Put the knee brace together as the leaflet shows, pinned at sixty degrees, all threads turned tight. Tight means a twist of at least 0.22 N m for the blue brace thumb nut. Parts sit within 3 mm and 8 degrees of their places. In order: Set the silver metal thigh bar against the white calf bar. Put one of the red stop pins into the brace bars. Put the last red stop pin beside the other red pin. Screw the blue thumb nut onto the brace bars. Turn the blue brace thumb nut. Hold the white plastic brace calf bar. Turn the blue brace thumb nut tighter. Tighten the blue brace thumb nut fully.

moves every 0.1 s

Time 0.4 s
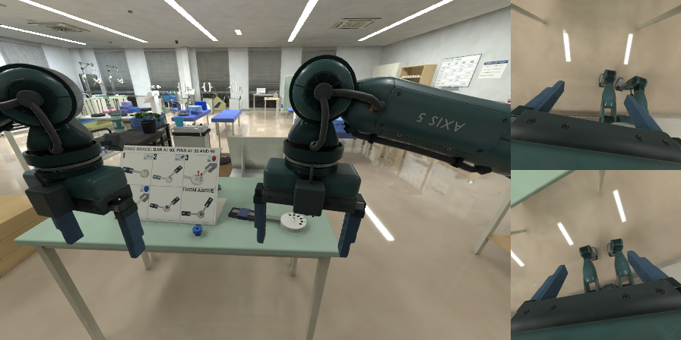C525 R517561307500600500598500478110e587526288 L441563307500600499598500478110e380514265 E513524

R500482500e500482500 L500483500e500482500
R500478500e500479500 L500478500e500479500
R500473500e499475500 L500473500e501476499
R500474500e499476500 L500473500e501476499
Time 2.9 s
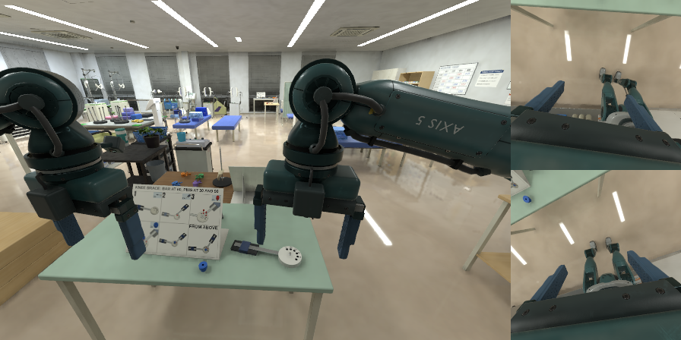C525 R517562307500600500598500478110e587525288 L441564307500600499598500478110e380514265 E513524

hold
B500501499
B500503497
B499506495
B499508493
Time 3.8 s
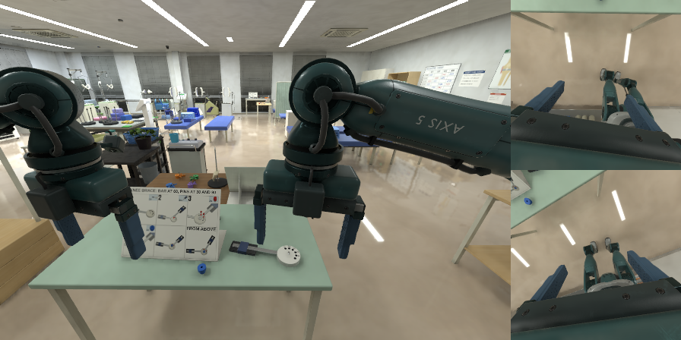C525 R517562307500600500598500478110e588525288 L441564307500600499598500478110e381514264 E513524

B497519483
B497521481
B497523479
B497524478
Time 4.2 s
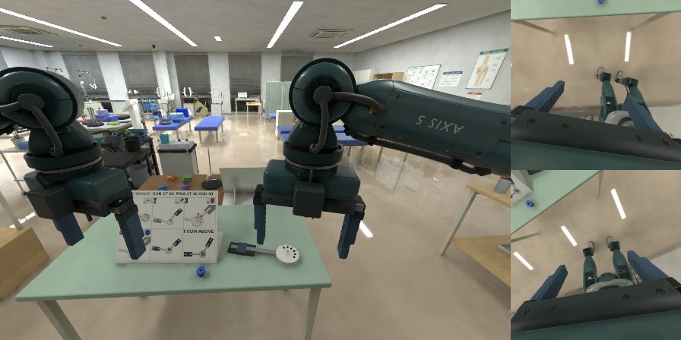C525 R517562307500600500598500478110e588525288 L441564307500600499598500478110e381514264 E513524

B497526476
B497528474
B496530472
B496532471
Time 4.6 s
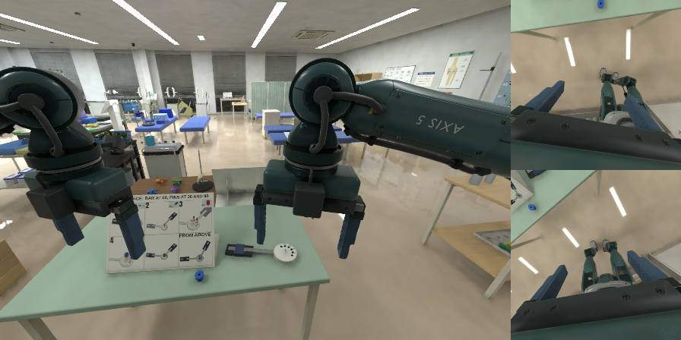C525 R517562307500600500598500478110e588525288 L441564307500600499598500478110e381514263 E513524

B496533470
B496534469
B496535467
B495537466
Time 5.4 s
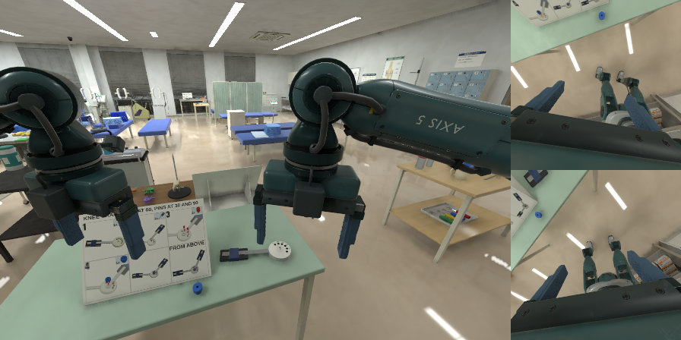C525 R517562307500600500598500478110e588525289 L441564307500600499598500478110e382514263 E513524

B495541462
B495542461
B495542461
B495542461
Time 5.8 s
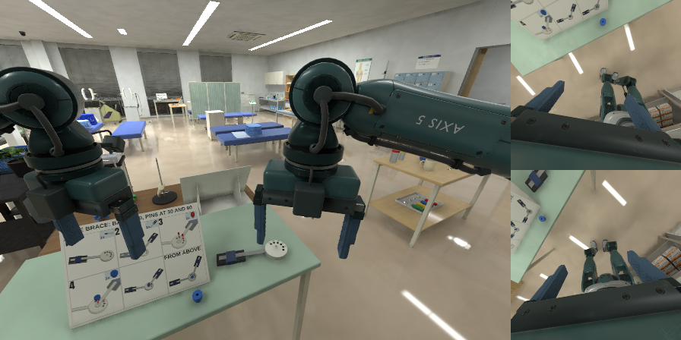C525 R517562307500600500598500478110e588525289 L441564307500600499598500478110e382514263 E513524

B495542462
B495543461
B495543461
B495542461
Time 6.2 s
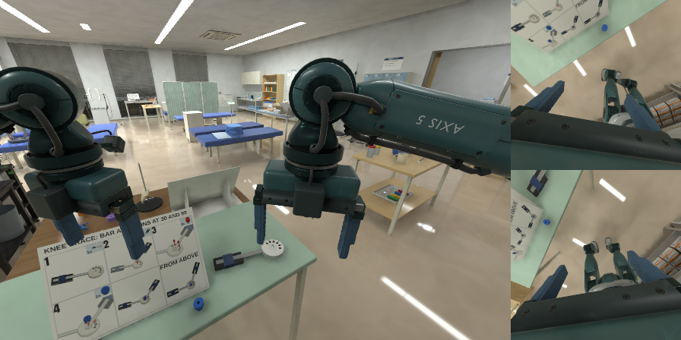C525 R517562307500600500598500478110e587525288 L441564307500600499598500478110e380514265 E513524

B496541462
B496541463
B495541463
B495540463
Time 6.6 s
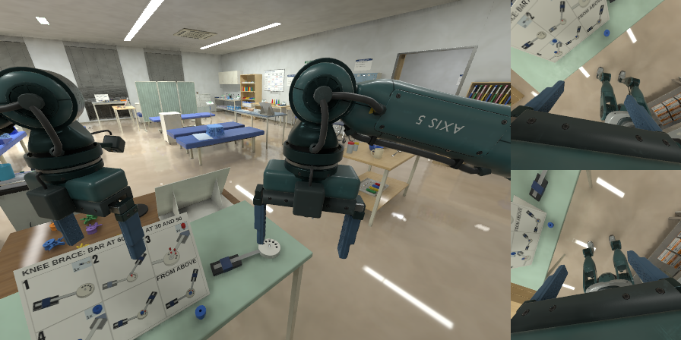C525 R517562307500600500598500478110e588525289 L441564307500600499598500478110e382514263 E513524

B495539464
B496538465
B496537466
B496536467
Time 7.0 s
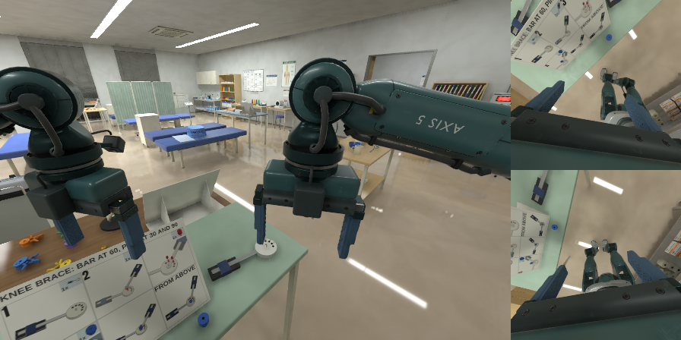C525 R517562307500600500598500478110e588525289 L441564307500600499598500478110e382514263 E513524

B495534469
B496533470
B496532471
B496530472
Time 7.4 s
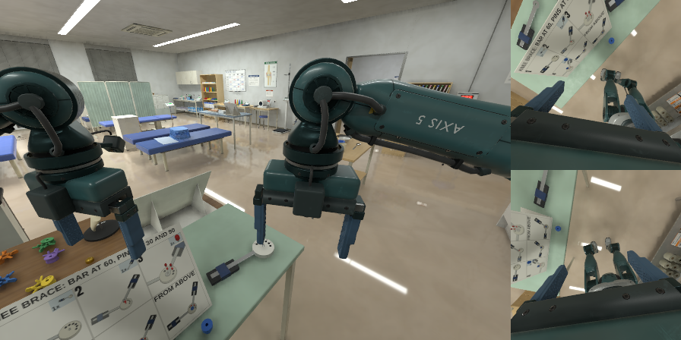C525 R517562307500600500598500478110e588525288 L441564307500600499598500478110e381514263 E513524

B496528474
B497527476
B497525477
B497523479
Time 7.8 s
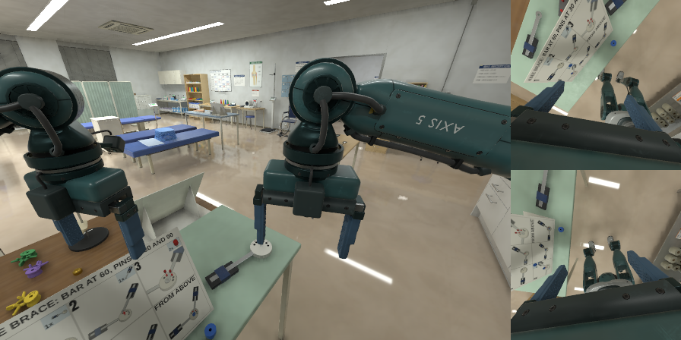C525 R517562307500600500598500478110e588525288 L441564307500600499598500478110e381514264 E513524

B497521481
B497519483
B498517484
B498514486
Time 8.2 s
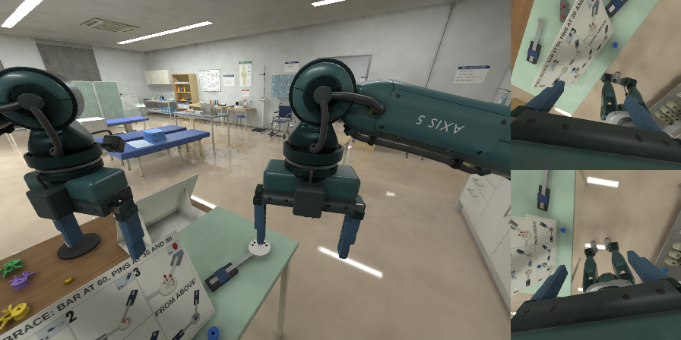C525 R517562307500600500598500478110e588525288 L441564307500600499598500478110e381514264 E513524

B498512488
B498510491
B499508493
B500506495
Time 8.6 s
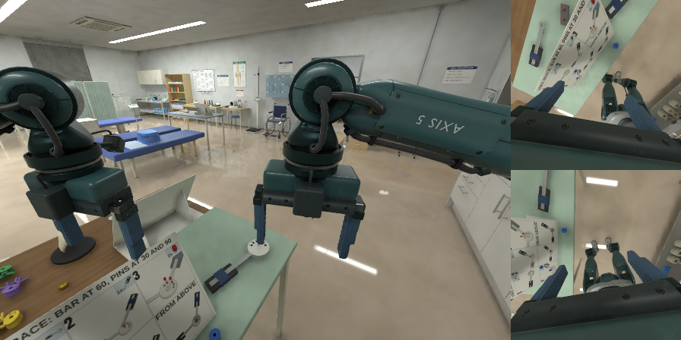C525 R517562307500600500598500478110e587525288 L441564307500600499598500478110e381514265 E513524

B500504496
hold
hold
hold
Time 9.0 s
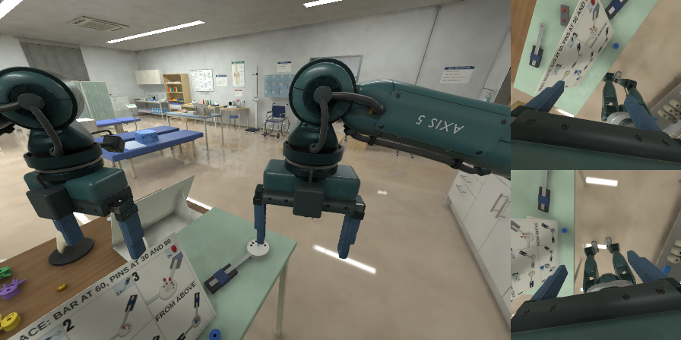C525 R517562307500600500598500478110e587525288 L441564307500600499598500478110e380514265 E513524

hold
hold
E508510
E526535
E549565
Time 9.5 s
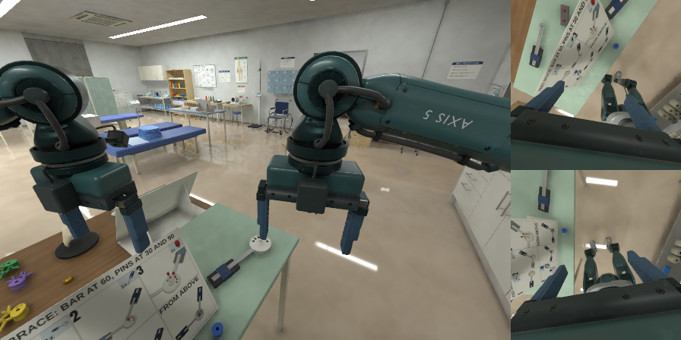C527 R519561307500600500597500475110e589524285 L444563309500600499597500475110e381513268 E515526

E565586
E565586
E548564
hold
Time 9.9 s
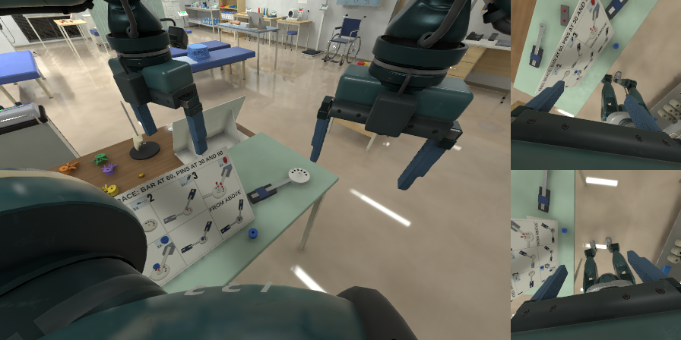C546 R538554301500600500588500452110e600517262 L466556322500600499587500451110e395506298 E529546

hold
hold
hold
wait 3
L501500500
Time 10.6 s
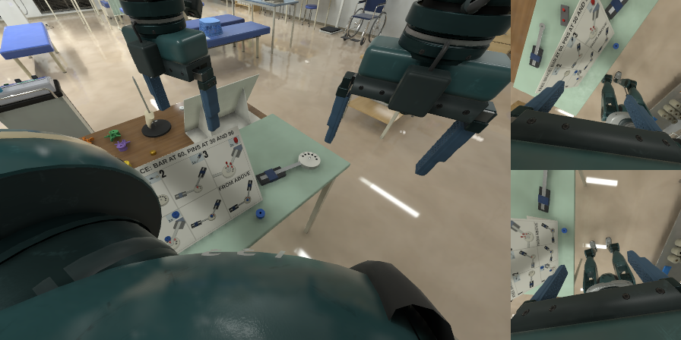C549 R541553300500600500586500448110e601516259 L469555324500600499585500448110e398505303 E531549

L503501498498497498500
L507502495496493495500e498500497
L511502492493488492500e497499495
L516501490490484489500e497498494
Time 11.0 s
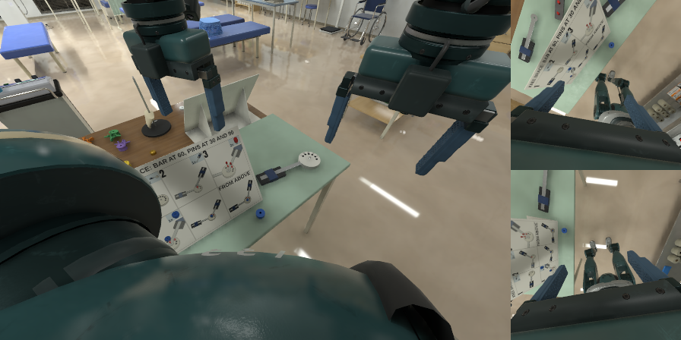C549 R541553300500600500586500448110e601516259 L472555322506600494590492457110e398504302 E531549

L522499489487478486500e496498493
L526496489484473484500e495499491
L530491492480467482500e494499489
L532486497476462480500e493500488
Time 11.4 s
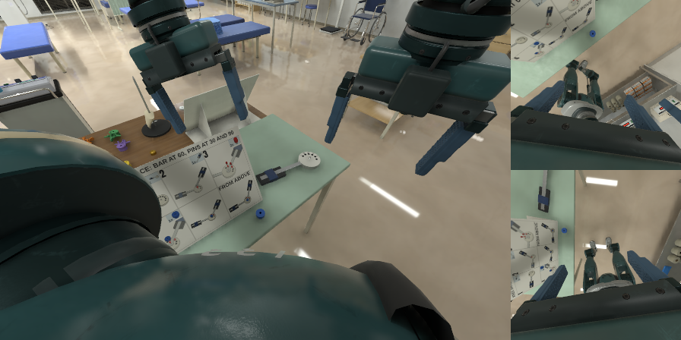C549 R541553300500600500586500448110e601516259 L481554318529594481595469490110e396503298 E531549

L533480505472457478500e492500487
L532473515468453477500e491501485
L527468529464449476500e491502484
L518465543461446475500e490503483
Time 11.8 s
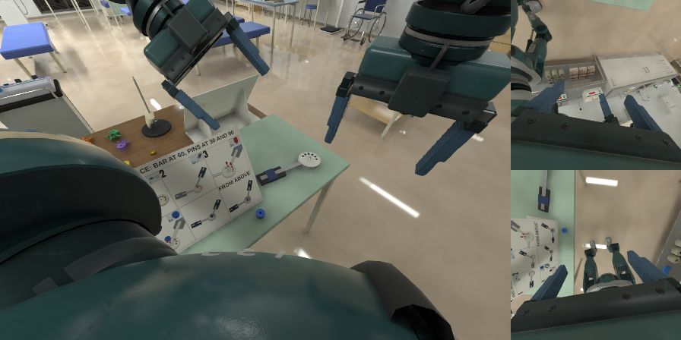C549 R541553300500600500586500448110e601516259 L496543323574564480556457571110e393503292 E531549

L505464557457444473500e489504482
L488468569454443471500
L470476577453442469500
L451486579452443467500
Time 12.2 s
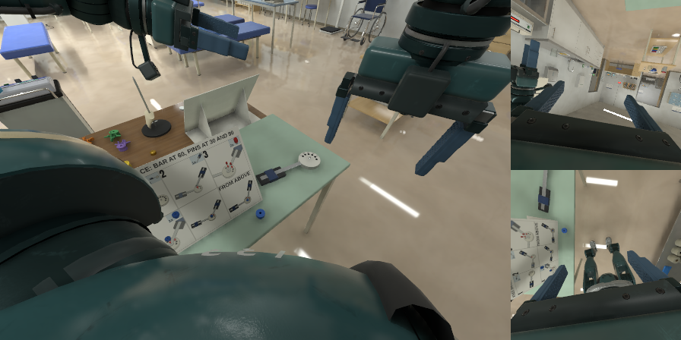C549 R541553300500600500586500448110e602516259 L493531350593528522473512596110e389505285 E531549

L434499576452444465500
L421514568454445463500
L412528555456447463500
L409540539458449463500
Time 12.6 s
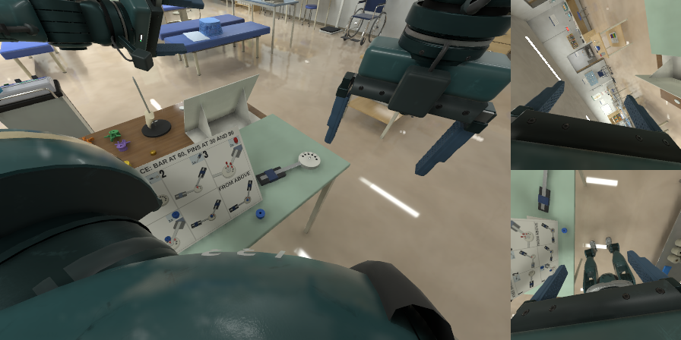C549 R541553300500600500586500448110e602516259 L462535379565520573448582524110e385509277 E531549

L411549523462452465500
L419554508466455468500
L429556496469459471500e494511487
L440554487473463474500e495511489
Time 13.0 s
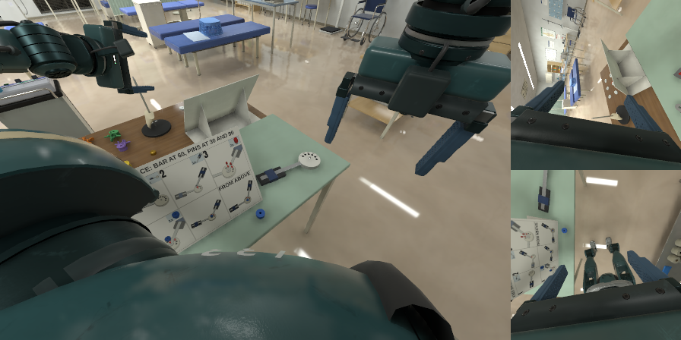C549 R541553300500600500586500448110e602516259 L432554385529539587492592462110e382514271 E531549

L452549482477468478500e496510491
L463541480481473482500e497508493
L474533481484479486500e497506494
L483523485489485491500e498504497
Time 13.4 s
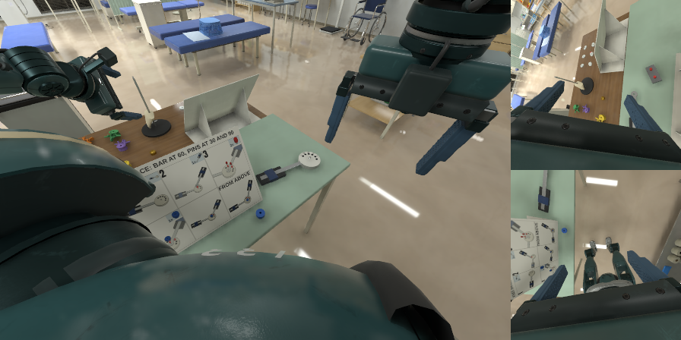C549 R541553300500600500586500448110e601516259 L412575376506563577543568441110e380517267 E531549

L491514491494492495500e499502498
L497506496497497498500
hold
hold
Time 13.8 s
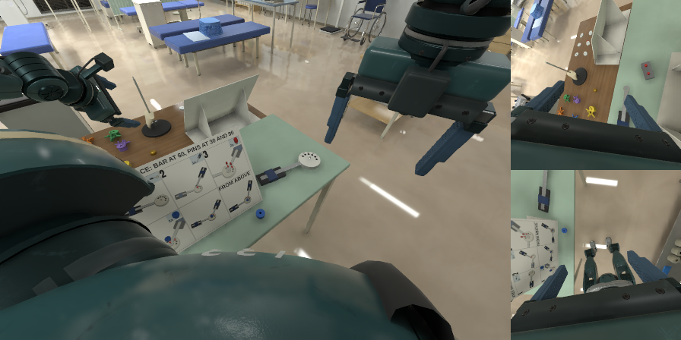C549 R541553300500600500586500448110e602516259 L410578374503568574551562441110e380518267 E531549

hold
L496511501496484500460
L492522501492468500460
L491527501491460499460
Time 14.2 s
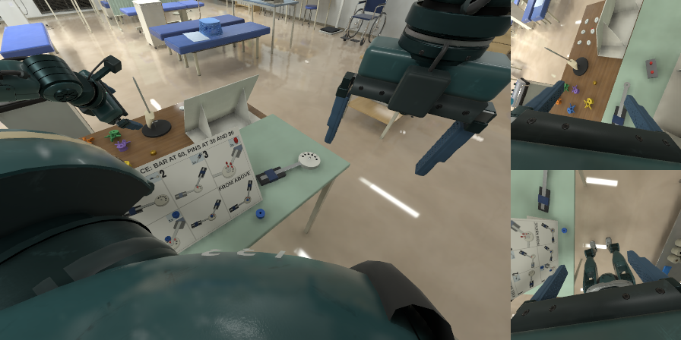C549 R541553300500600500586500448110e602516259 L408583374488572568563559449110e380521273 E531549

L490528500491458498500
L491529498491457496460e508529550
L493529497492457494460
L494529497493457492460
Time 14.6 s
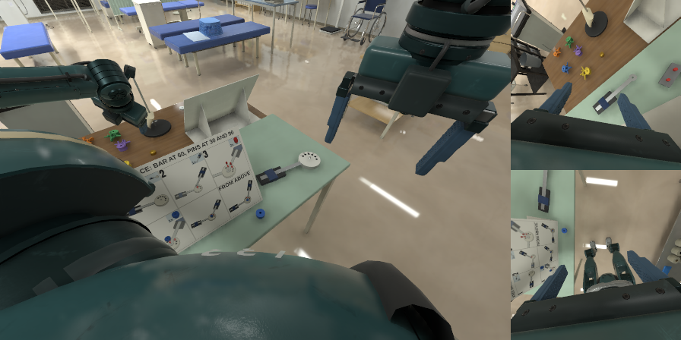C549 R541553300500600500586500448110e602516259 L404594374458581541586550488080e382532293 E531549

L495529497494457491464
L497529497495457491500
L498529497496457490500
L499529498499457489500
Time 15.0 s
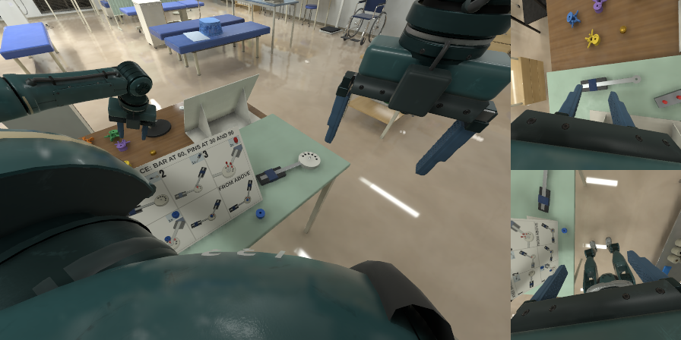C549 R541553300500600500586500448110e601516259 L402607373455589505583540539044e389541306 E531549

L499528499501456489500
L500528500503456490500
L501528501505457490500
L500528502507457491500
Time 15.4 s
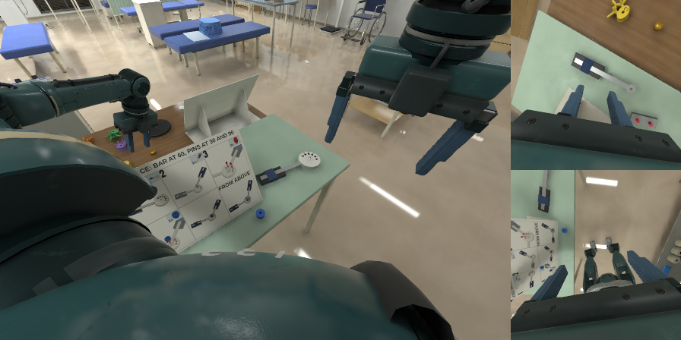C549 R541553300500600500586500448110e601516259 L402617372470594486554529579044e393547312 E531549

L500527503508456492500
L500527505509456493500
L500528506510456494500
L498530506511455496500
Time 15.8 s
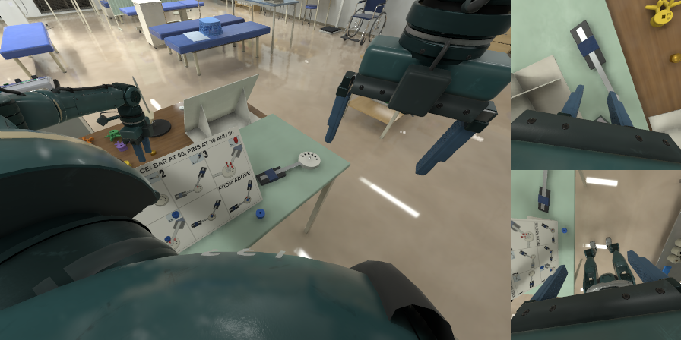C549 R541553300500600500586500448110e601516259 L402630374494599485489514598044e394549313 E531549

L497533506511456498500
L497536506511460500500
L498537506509466501500
L498534503506479501500
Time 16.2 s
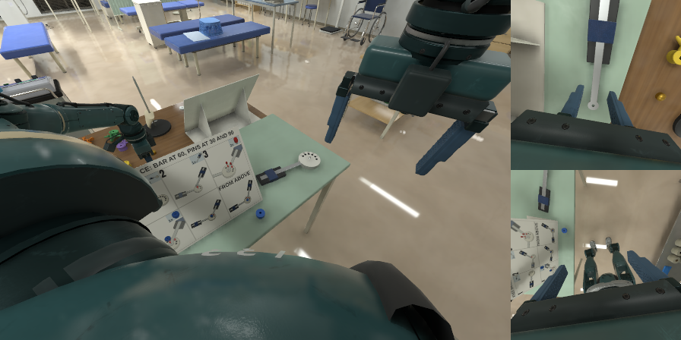C549 R541553300500600500586500448110e601516259 L402645376500600498437502577044e394552313 E531549

L499527501503491500500
L500515500
L500505500
hold
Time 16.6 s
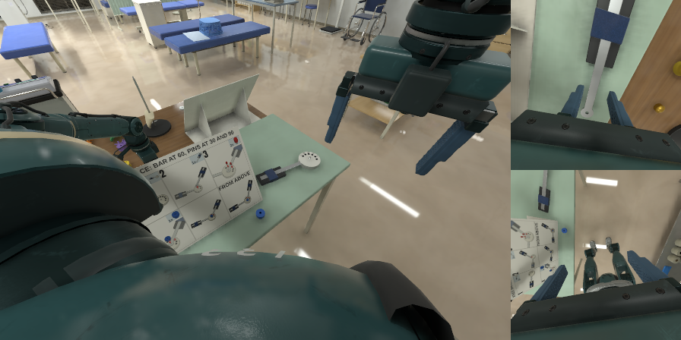C549 R541553300500600500586500448110e601516259 L401653377500600500431500572044e396556314 E531549

hold
L504507503500501500500e506503506
L508514505
L509519505500501500500
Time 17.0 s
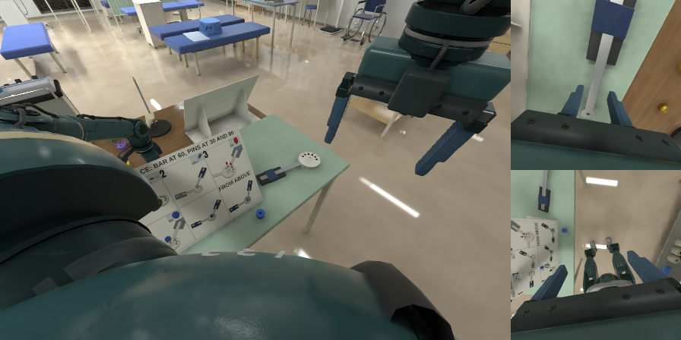C549 R541553300500600500586500448110e601516259 L403657378500600500431500573044e398557316 E531549

L504521502
L501520501
L500517500
L500510500
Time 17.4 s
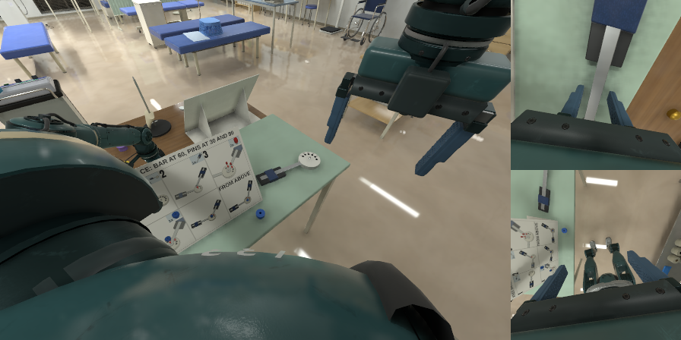C549 R541553300500600500586500448110e602516259 L404664378500600500432500573044e402563318 E531549

hold
hold
hold
L500500500500501500460
L500500500500501500460
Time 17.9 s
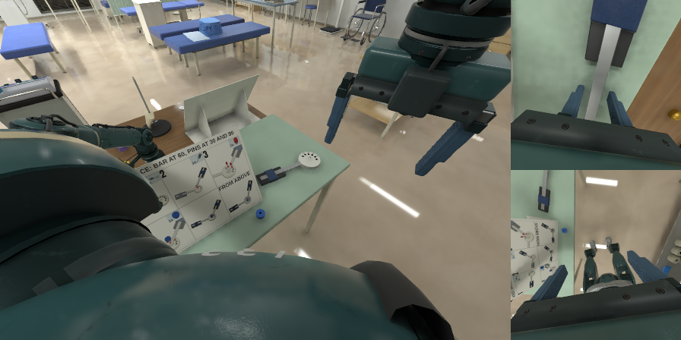C549 R541553300500600500586500448110e602516259 L404665378500600500432500573039e402564318 E531549

L500500500500500500460
L500500500500500500466
hold
hold
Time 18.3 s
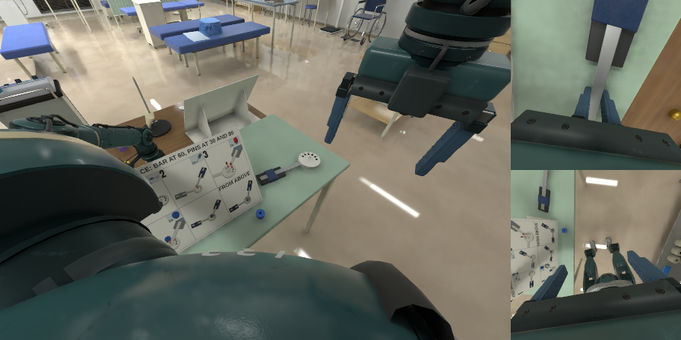C549 R541553300500600500586500448110e602516259 L404665378500600500432500573019e402564318 E531549

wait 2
L500494500
L501483500
L506471503
L515461507
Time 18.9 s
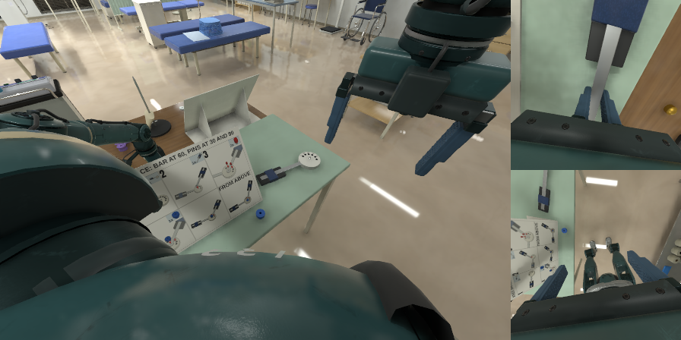C549 R541553300500600500586500448110e602516259 L405658379501600501432500573019e400560317 E531549

L526463513
L535472517
L543483520499499500500
L545491523
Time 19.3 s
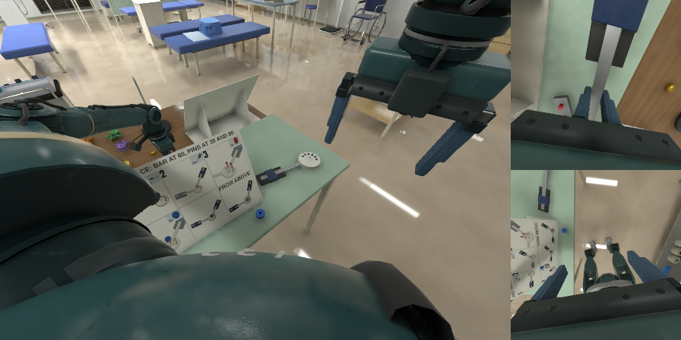C549 R541553300500600500586500448110e602516259 L419646385500600500432500573019e402558319 E531549

L547496523
L547498523
L543498521e534508521
L538498519
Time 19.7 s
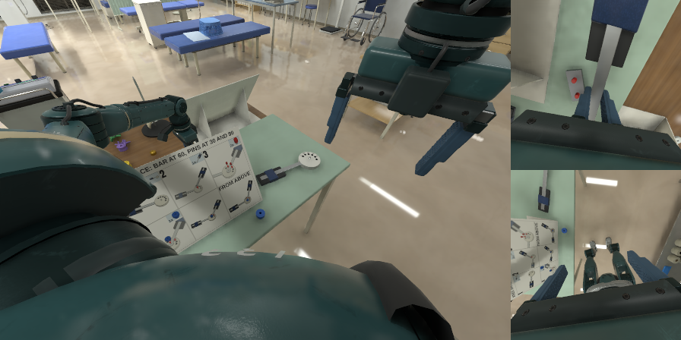C549 R541553300500600500586500448110e601516259 L438644395500600500432500573019e415563328 E531549

L526497513
L512499506
L502499501
hold
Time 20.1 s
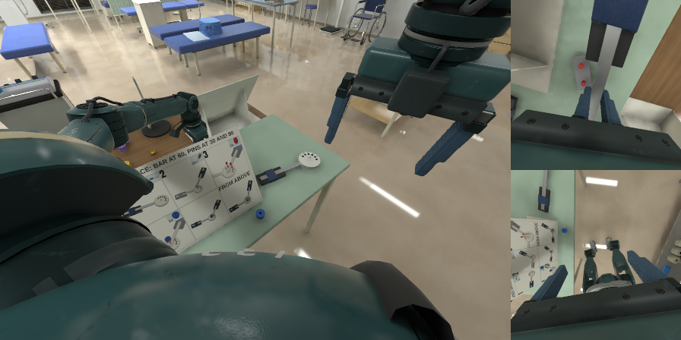C549 R541553300500600500586500448110e602516259 L445644399500600501432500573019e421564331 E531549

hold
B502499501
B507495506
L500500500499500501500 B515490513
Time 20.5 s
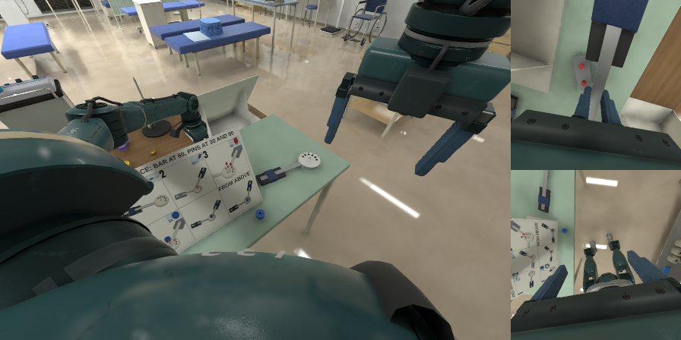C549 R541553300500600500586500448110e602516259 L445644399500600501432500573019e421564331 E531549

B524485519
B532480525
B539476531
B545472536
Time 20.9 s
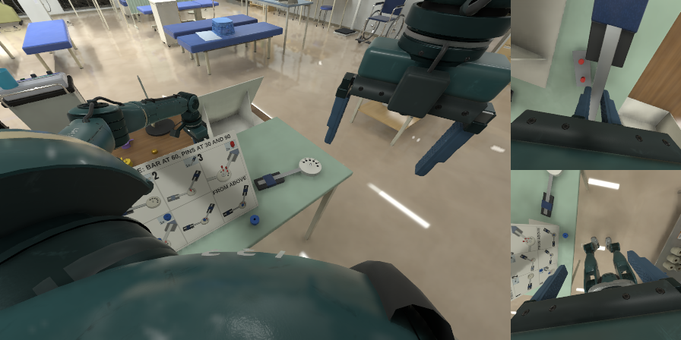C549 R541553300500600500586500448110e602516259 L445644399500600500432500573019e421564331 E531549

B550470540
B555467544
B558466546
B560464547
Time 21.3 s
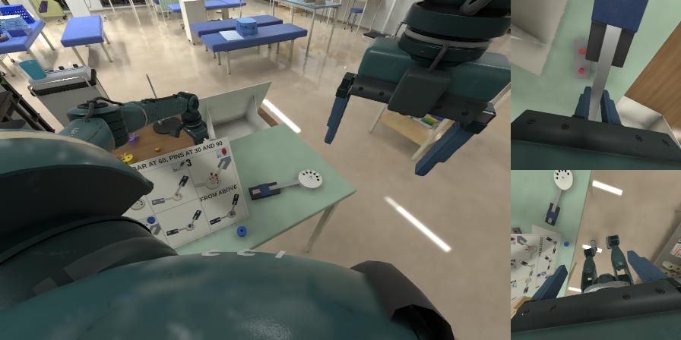C549 R541553300500600500586500448110e602516259 L445644398500600500432500573019e421564331 E531549

B560464547
B559465547
B557466546
B554468544
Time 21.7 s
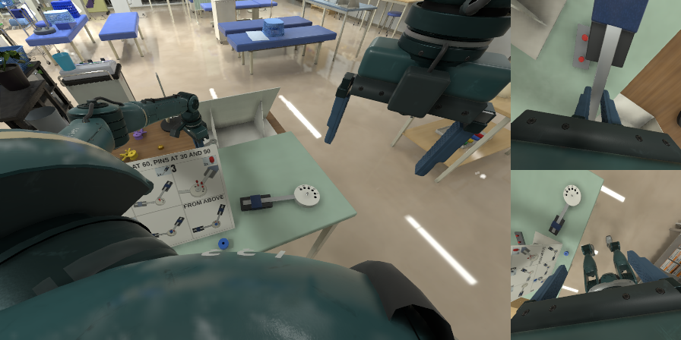C549 R541553300500600500586500448110e601516259 L444644398500600500432500573019e421564331 E531549

B549470540
B544473535
B538477530
B531481525
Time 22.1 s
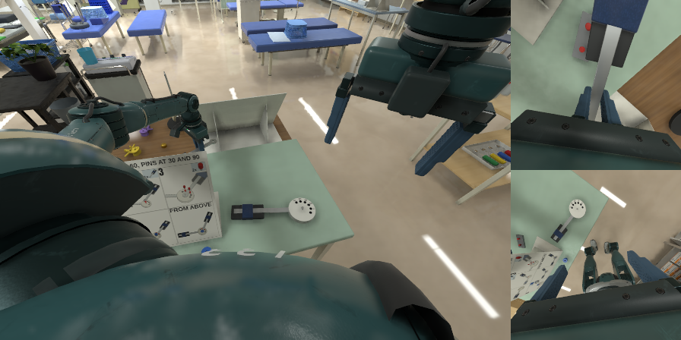C549 R541553300500600500586500448110e601516259 L444644398500600500432500573019e421564331 E531549

B523486519
B514491512
B506496505
hold
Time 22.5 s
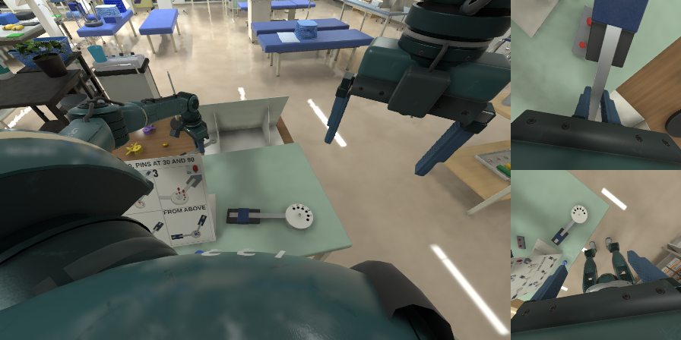C549 R541553300500600500586500448110e601516258 L444644398500600500432500573019e421564331 E531549

hold
hold
hold
L518500492500514500500
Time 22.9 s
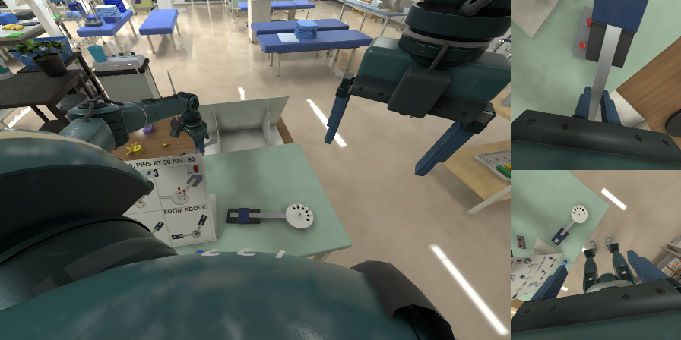C549 R541553300500600500586500448110e602516259 L445644398500600500432500573019e421564331 E531549

L535501483499528500500
L546501478499535501500
L548501477499537501500
L549501476499538500500
